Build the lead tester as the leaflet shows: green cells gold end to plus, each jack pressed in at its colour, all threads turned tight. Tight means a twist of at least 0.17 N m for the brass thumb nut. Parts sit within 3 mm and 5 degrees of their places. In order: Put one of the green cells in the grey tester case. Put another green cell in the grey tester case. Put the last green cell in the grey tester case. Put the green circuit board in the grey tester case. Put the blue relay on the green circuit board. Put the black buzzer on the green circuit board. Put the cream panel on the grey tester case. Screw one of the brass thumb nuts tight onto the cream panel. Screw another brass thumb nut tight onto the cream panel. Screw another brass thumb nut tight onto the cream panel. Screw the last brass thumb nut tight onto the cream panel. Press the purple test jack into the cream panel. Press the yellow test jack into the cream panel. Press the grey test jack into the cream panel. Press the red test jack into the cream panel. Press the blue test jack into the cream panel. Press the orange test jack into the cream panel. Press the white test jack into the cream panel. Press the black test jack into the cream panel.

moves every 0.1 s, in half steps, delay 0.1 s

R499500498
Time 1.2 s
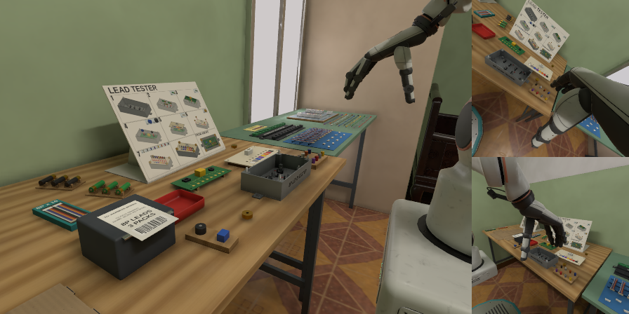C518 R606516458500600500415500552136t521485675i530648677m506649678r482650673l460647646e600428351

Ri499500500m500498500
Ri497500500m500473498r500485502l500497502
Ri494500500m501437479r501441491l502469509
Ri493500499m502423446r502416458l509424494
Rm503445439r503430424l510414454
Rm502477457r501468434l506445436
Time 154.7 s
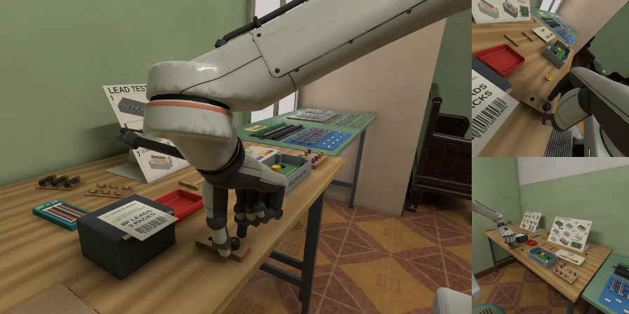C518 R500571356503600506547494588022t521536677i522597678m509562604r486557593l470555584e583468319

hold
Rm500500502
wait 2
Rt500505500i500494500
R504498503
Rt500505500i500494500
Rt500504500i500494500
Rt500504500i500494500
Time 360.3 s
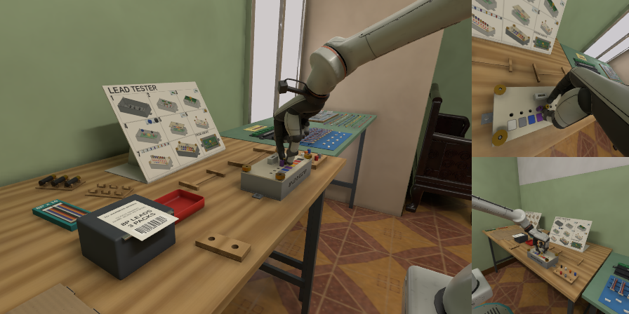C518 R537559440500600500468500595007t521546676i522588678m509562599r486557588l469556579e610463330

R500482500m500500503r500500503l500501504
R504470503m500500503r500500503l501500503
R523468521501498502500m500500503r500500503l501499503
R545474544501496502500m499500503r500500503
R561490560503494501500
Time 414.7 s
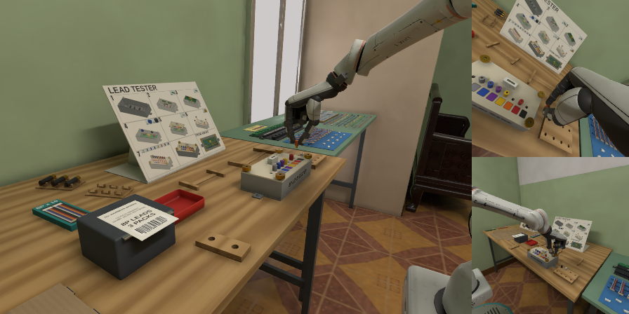C518 R548552460495600504417493555000t521552676i523580678m510564589r485560580l469559572e605463344

R461496430
R469502444
R480510463
R490516483
R497512495
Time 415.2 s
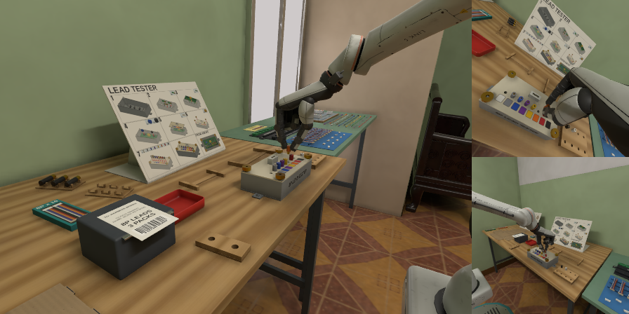C518 R540553445495600504417493555000t521552676i523580678m510564589r485560580l469559572e607463334

hold
hold
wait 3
R500500500
hold
hold
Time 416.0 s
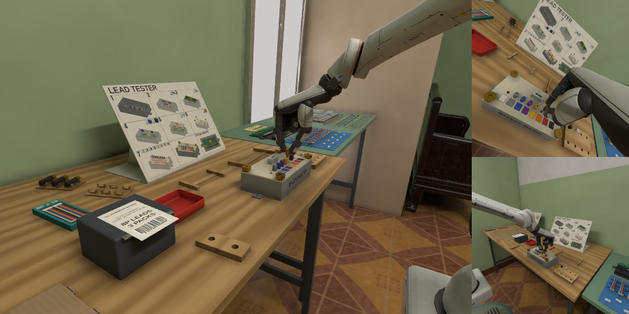C518 R539554445494600504417493555000t521552676i523580678m510564589r485560580l469559572e607463335

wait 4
R504508495
R508516493497500499500
R504514495
R500508500
R499506503
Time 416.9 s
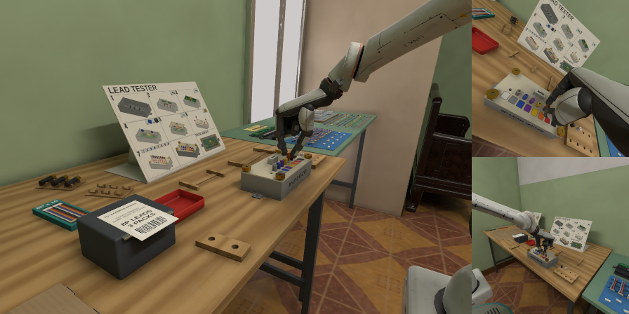C518 R540557444495600502417494555000t521552676i523580678m510564589r485560580l469559572e607463335

R499504503
R501502502t503520493r500501499
R500504500
R502506499
R503508496
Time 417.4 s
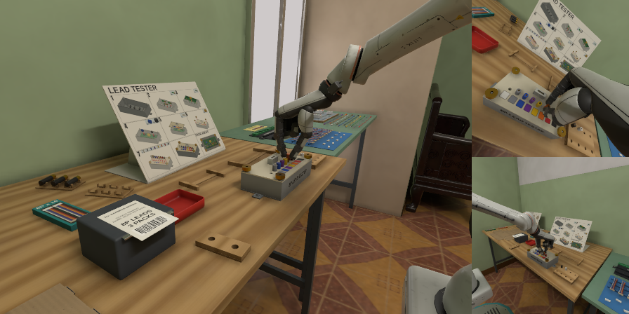C518 R540558445495600502417494555000t521552676i523580678m510564589r486561580l469559572e606463336

hold
hold
hold
R501508497
R501510497
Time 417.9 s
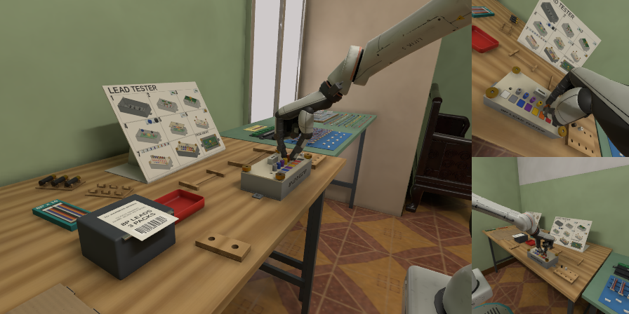C518 R540559444495600503417494555000t521552676i523580678m510564589r486561579l469559572e606463336

R501510497
hold
hold
R501512497t504524491i504476490
R501516497t506537484i508463482m500500501r500500501
R503518496t506541481i508459479
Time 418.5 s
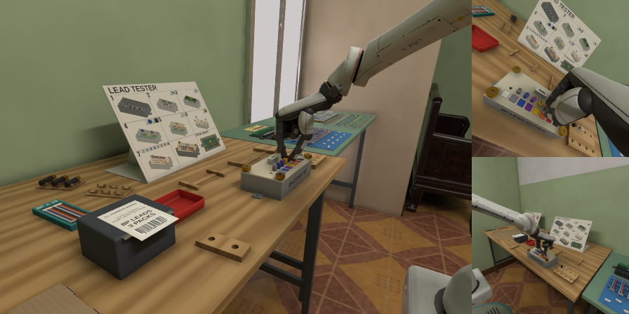C518 R540559444494600503417494555000t521553676i523580678m510564590r486561580l469559572e606463336

R502522495t506541481m499500500r500501500
R501520497i508459478
R501522497
hold
hold
R501510497t502522492i503478491
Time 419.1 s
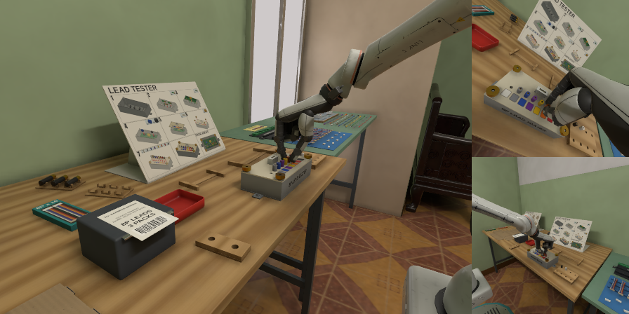C518 R540560444494600503417494556000t521554675i524580678m509564590r486562580l469559572e606463336

R500498500t500499500i500499500
R500496500i500501500
R500496500t500499500
Rt500499499i500502499
R500494500t500498500i500502500
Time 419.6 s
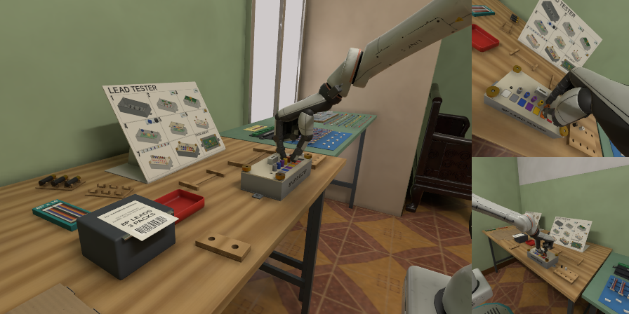C518 R540560444495600502417494555001t521550676i523583678m509564590r486562580l469559572e606463336

Ri500503500
Ri500501500
Rt501499500m500500503r500499502l500499502
Rt500499500i499501500m500498506r500497505l501497504
R501498497t500498500m500498511r500497509l502496506
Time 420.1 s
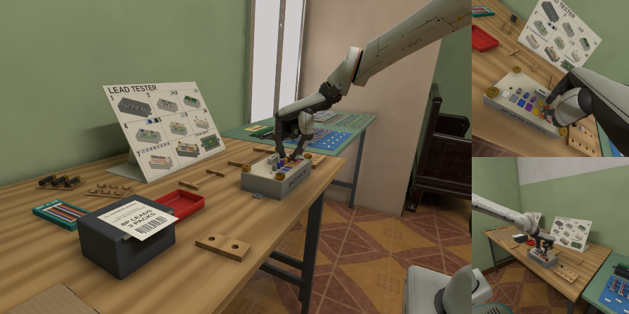C518 R540559444495600502417494555004t521548676i523585678m509563593r486560582l469558574e606463336

R501484497m500500507r500499506l501498507
R504470503m500501506r500500505
R515468526i499501500m500500503r500500503l500500502
R528476551m500500503r500500503l501500503
R540494572m500500503r500500503
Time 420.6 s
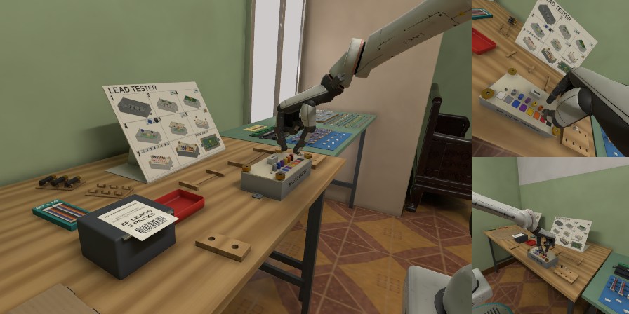C518 R543553450495600502417494555006t521547676i522586678m509562602r486559591l469555582e606463338

R549508585r500499502
R551516588m500499502r500499502l500500502
R550516591502500499500r500499501
R548516587
R547516581504500500500m500500501
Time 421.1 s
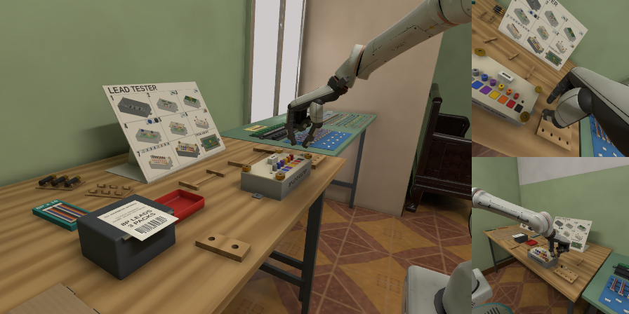C518 R557557474495600502417495555006t521547676i522587678m509562605r486558594l470555585e603467360

R541514571
R535510559
R524506544
R515504528
R507502512
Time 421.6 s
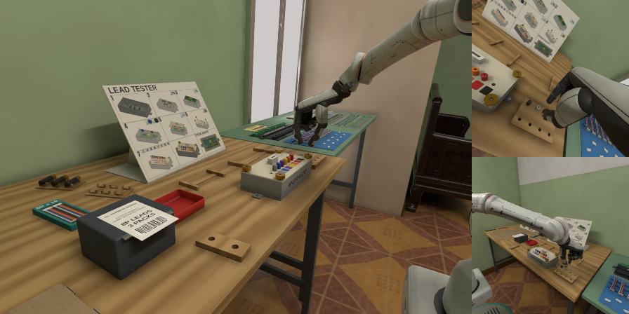C518 R565560489495600503417494555006t521547676i522587678m509562606r486557594l470555585e605472373

hold
hold
hold
hold
hold
R500496496
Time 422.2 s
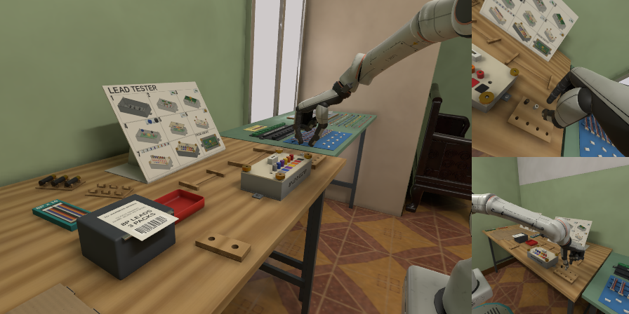C518 R565560490495600503417494555006t521547676i522587678m509562606r486557594l470555585e605472373

hold
hold
hold
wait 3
R490510490
R480524481
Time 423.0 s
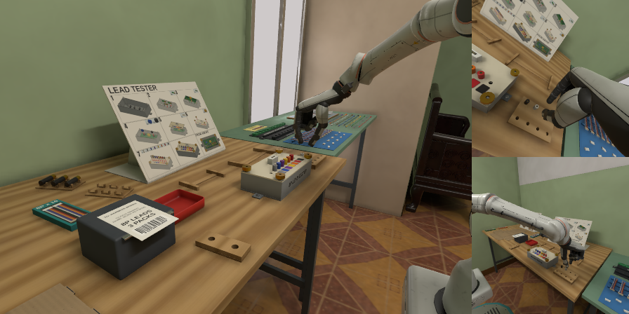C518 R564561489495600503417494555006t521547676i522587678m509562606r486557594l470555585e604472372

R480534481
R489536488
R496530493
R498520497
R502510499
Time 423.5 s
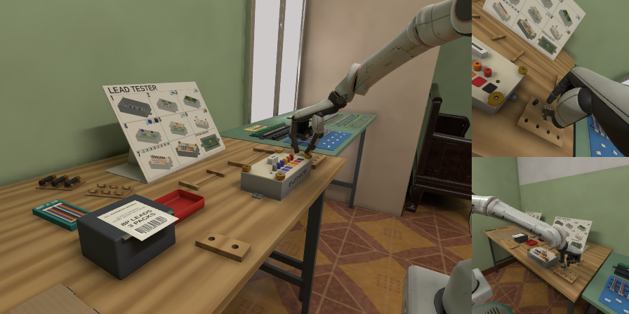C518 R561569486495600504417494555006t521547676i522587678m509562606r486557594l470555585e604472372

R502502499
Rt500499501
Rt500500501i500498500
Rt500503500i500496500
Rt500505500
Rt500505500i501496500
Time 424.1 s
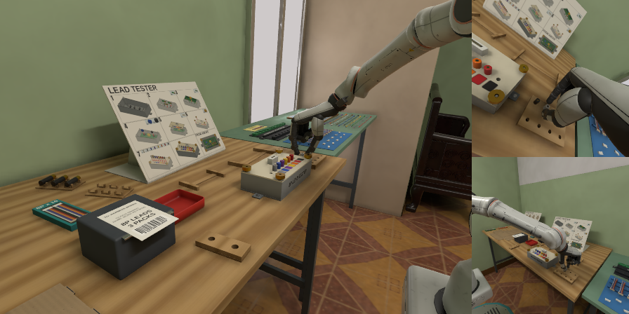C518 R562570486495600503417494555003t521548677i522584678m509562606r486557594l470555585e604472373

Rt500504500i501496500
Rt500499500i500498500
Rt500503499i500497499m500500499l501500499
Rt501507498i501494498m500500496r500500496l501501497
Rt501511497i501492497m500499495l501501496
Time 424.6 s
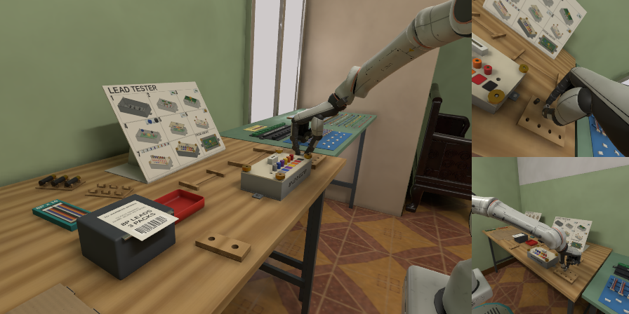C518 R562570486495600504417494555000t521550677i523582678m509562605r486557593l470555584e604472373

Rm500500495r500500496l501501496
Rt501511497i501491497m500500495r500500496l501501496
R499498498m500500495r500500496
Rt501510497m500500496r500501496l500501497
R499496498t501512496i502489496m500500496r500501496l500500497
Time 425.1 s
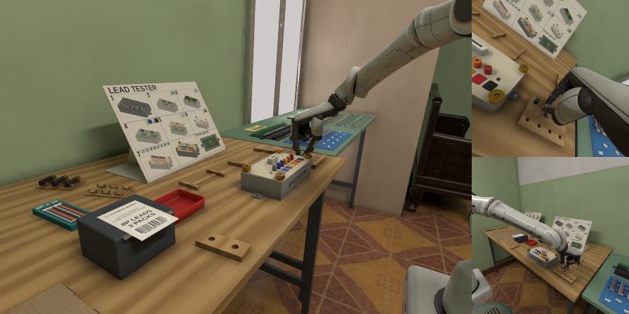C518 R562570486495600503417494555000t521552677i523581678m509562597r486558586l470557578e604472373

R499482498t502519494i503483494m500500496r499501496l500501497
R500466496t502521493i503481493m500500496r499501496l500501497
R497446490m500500496l500501497
R492432482m500501497r500502498l500501498
R478432460m500501497r500502498
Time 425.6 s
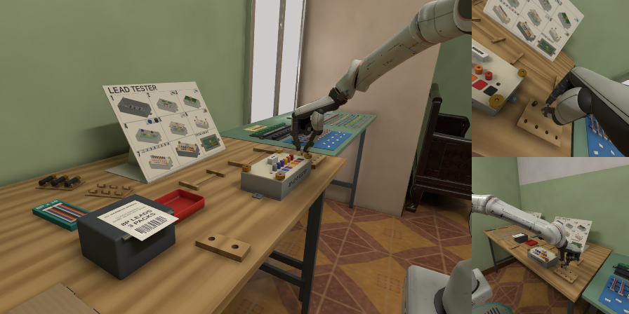C518 R561561485495600504417493555000t521553676i523581678m510562591r486559581l469559573e604470368

R462444436
R452466421
R450486413
R448498410498500501500
R449498412
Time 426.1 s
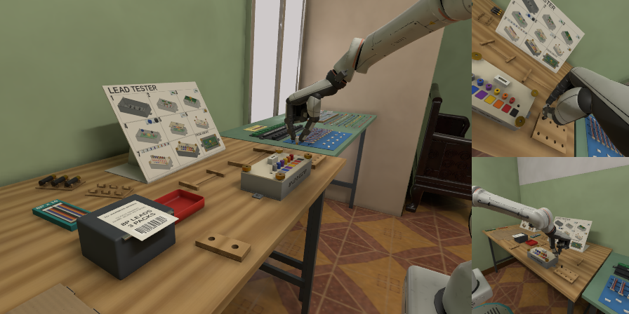C518 R550551466495600504417493555000t521553676i523581678m510563589r486560580l469559573e604464348

R449498412
R448498410
R447498413
R449498412
R451500415498500501500
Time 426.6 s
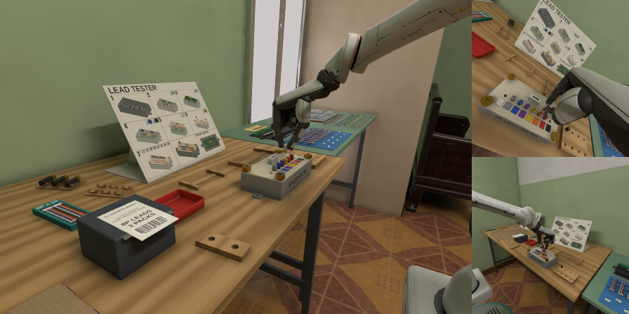C518 R535551441495600504417493555000t521553676i523581678m510563589r486560580l469559573e609463330

R454500420
R460504433
R467508445
R479516466
R490518483
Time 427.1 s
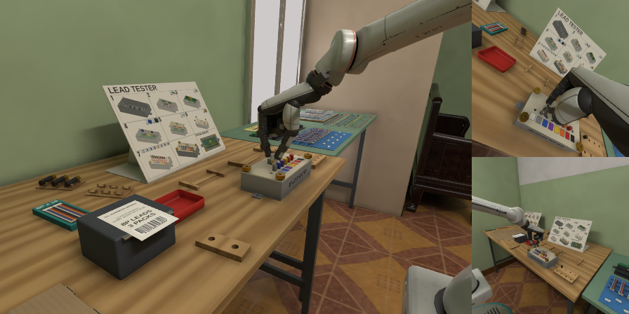C518 R524552423495600504417493555000t521553676i523581678m510563589r486560580l469559573e615464323

R496512493
R499504498
hold
hold
hold
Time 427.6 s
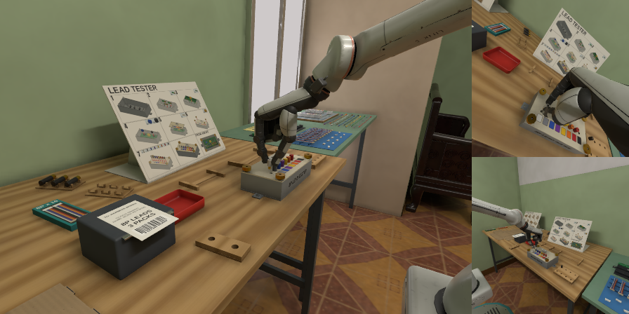C518 R524555421495600504417493555000t521553676i523581678m510563589r486560580l469559573e615464323

hold
hold
R501500502
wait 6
R505506497498500497500
R510512492495500496500
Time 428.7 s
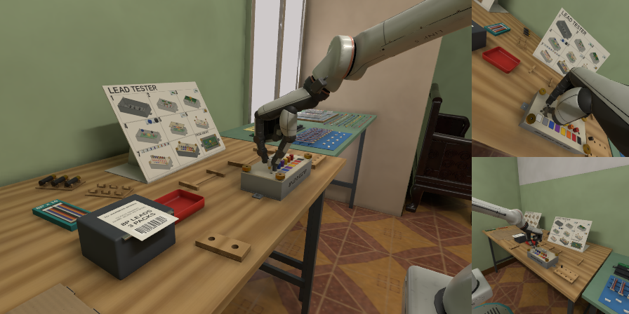C518 R524555421496600503417495555000t521553676i523581678m510563589r486560580l469559573e614464323

R506512494
R503508501
R499504503
R497502504
R499502503
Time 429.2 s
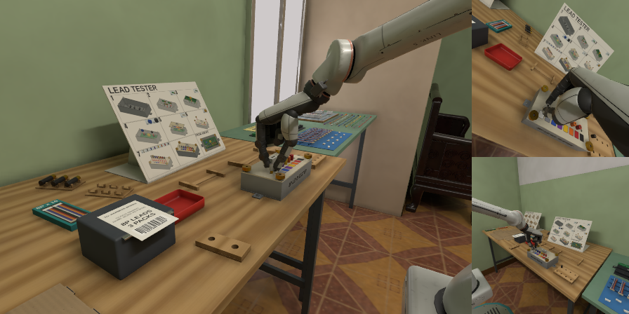C518 R525558421497600502417496555000t521553676i523581678m510563589r486560580l469559573e614464324

R501504502
R502506499
R503508496
hold
hold
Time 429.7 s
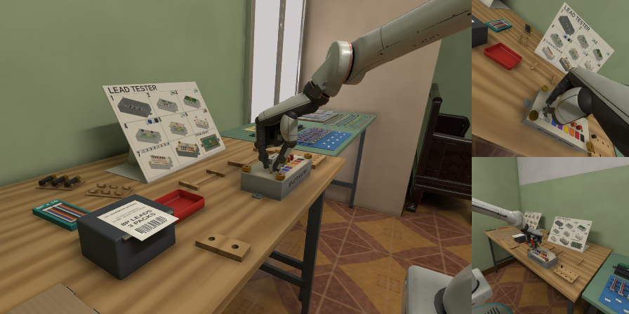C518 R525558421496600502417496555000t521553676i523581678m510563589r486560580l469559573e614464324

hold
R502508499
R502510499
hold
hold
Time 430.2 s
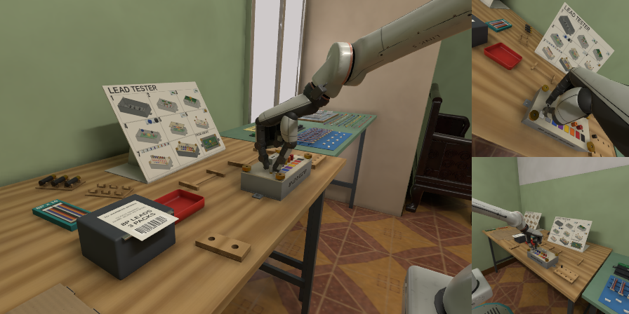C518 R525559421496600502417496555000t521553676i523581678m510563589r486560580l469559573e614464324

R503512496t505531487i506470487m500500501
R503516496t506541481i508460480
R503518496t506542480i508459479
R503522496m500501499
R503520496
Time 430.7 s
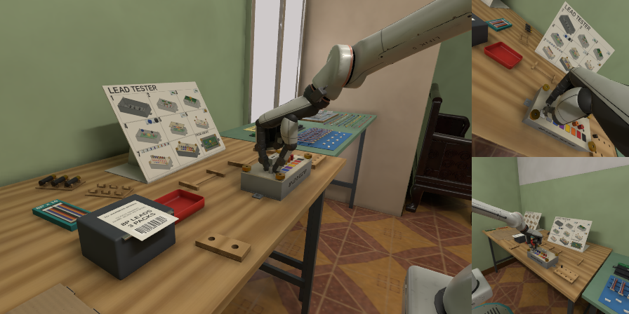C518 R525560421496600502417495556000t522554676i523581678m510564590r486560580l469559573e614464325

R503522496i508458478
hold
R503524496
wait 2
R501510497t502522492i504478491
R499500498t500499500i500499500
R500498500i500501500
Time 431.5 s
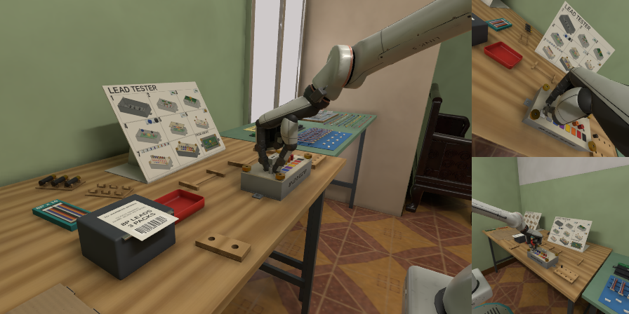C518 R525560421496600502417496556000t522554676i523582678m510564589r486560580l469559573e614464325

R500496500t500499500i499501500
Rt500499499i499501499
R500494500t500498499i499502499
Ri500503499
Ri500502500
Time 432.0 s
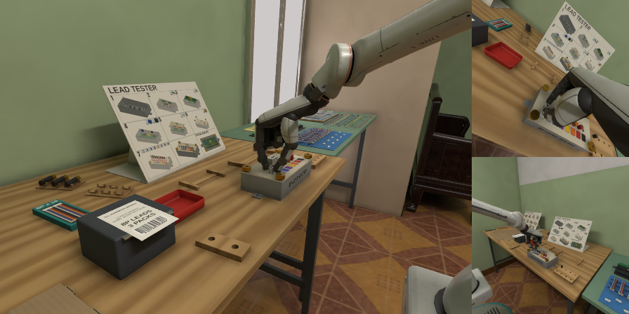C518 R525559421497600502417496555003t521550675i522586677m510564589r486560580l469559573e614464325

Rt500497501i500500501m500498504r500499502l501498503
Ri500500501m499499506r500495505l501497504
R502498499t500497501m499498511r500498509l501497508
R502484499m499501507r500499505
R504470503m500500504r500500504
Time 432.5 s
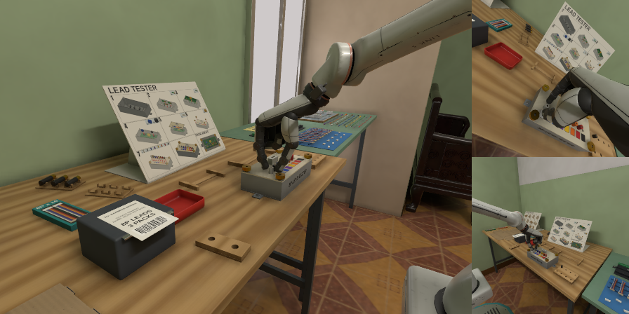C518 R525558421496600502417496555006t521547676i523586678m509562599r486557588l469556580e614464324

R514466522m500500503r500500503l500500502
R528470546m500500503r500500503l500500503
R540484569500500500500m500500503r500500503
R548498583m500500503r500500503l501500502
R554508589m500500503r500500503
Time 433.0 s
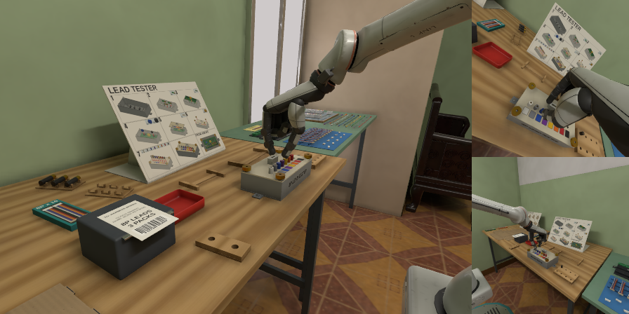C518 R533552435496600502417496555006t521547676i523586678m509562603r486557592l469556584e609463329

R554508589503500501500l501500501
R553508587m500500502
R552508586
R552508586
R552508586
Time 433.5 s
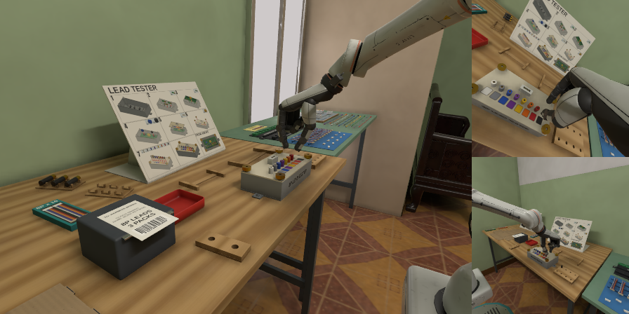C518 R547555459495600502417495555006t521547676i523586678m509562606r486557594l470556585e604464347

R551508584
R548508579
R541510566503500501500
R534512552
R522516536
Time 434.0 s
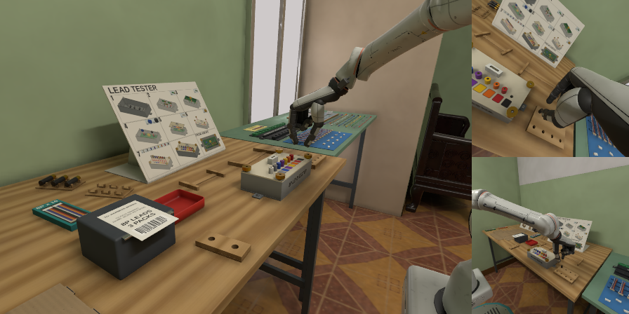C518 R559558480495600502416494555006t521547676i523586678m509562606r486557594l470556585e604468365

R513516520
R506510506
hold
hold
hold
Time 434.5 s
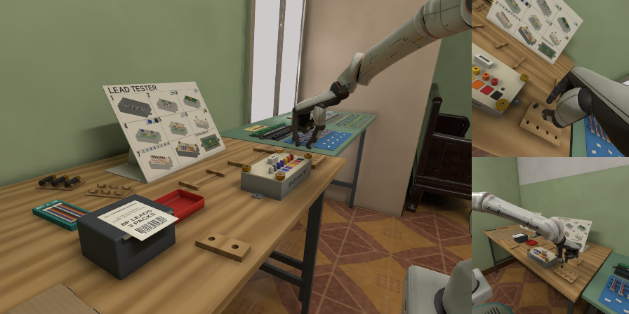C518 R561560483495600503417494555006t521547676i523586678m509562606r486557594l470556585e604469367

R499498498
hold
R499498498
R498498497
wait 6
R489508488
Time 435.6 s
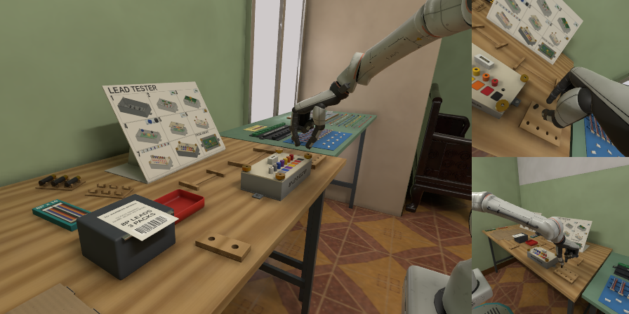C518 R561560482495600503417494555006t521547676i523586678m509562606r486557594l470556585e604469367

R478520480
R480532481503500501500
R489536488
R494530494
R499520498
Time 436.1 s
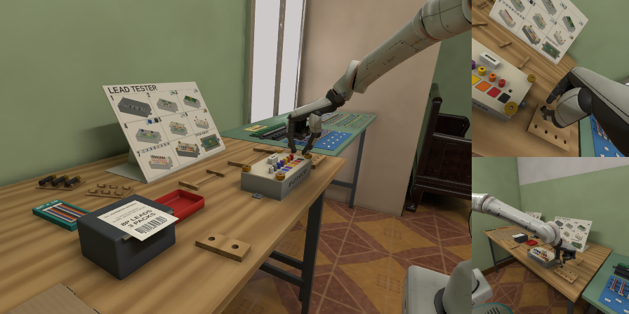C518 R557568479495600504417493555006t521547676i523586678m509562606r486557594l470556585e603469366

hold
R501502497
hold
Rt500504500i500495500
hold
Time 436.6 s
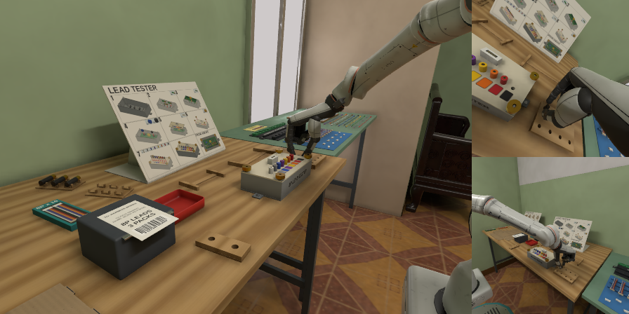C518 R557570479494600504417493555005t521547676i523585678m509562606r486557594l470556585e603469367

Rt500504500i500495500
Rt500504500i500494500
R500498500t500502499i500497499m500500499r500500499
Rt501505498i501494497m500500496r500500497l500500497
Rt501509497i502491496m500499495r500500496l501500496
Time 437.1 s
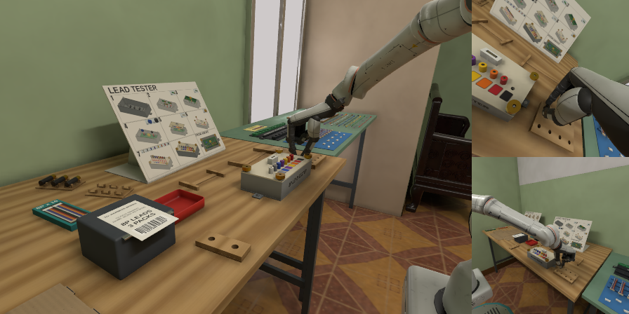C518 R557569479495600504417493555000t521550677i523581679m509562605r486557594l470556585e603469367

Rm500500495r500500496
Rm500500495r500500496l501501496
Rm500500496r500500496
Rm500500496r500500496l501501497
Rm500500496r500501496l500501497
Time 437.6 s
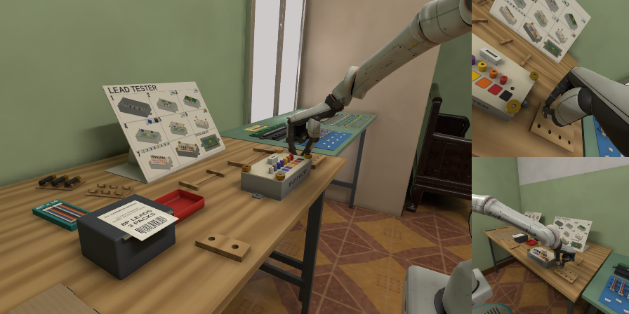C518 R557570479495600504417493555000t521551676i523580678m509562598r486557587l470557578e603469367

hold
R501490497t502514496i502487496m500500496r499501496l500501497
R501478497t502519493i503482493m500500496r499501497l500501497
R500460496t502520493m500501496r499501497
R496444489i503481493m500501497r500502498l500501498
